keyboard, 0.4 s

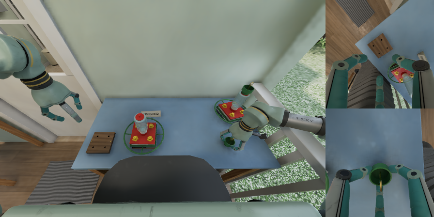R 363 567 261, 0 100 0, -77 0 -63, 44, tips 0 -28 145, 27 16 146, -27 16 146. L -361 351 274, 1 100 0, 9 0 100, 65, tips 0 41 147, 35 -21 147, -35 -20 146. Base. Camera 602, 0 75 66, 100 0 0

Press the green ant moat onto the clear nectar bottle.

R> a10 r19 w1 q1 x15
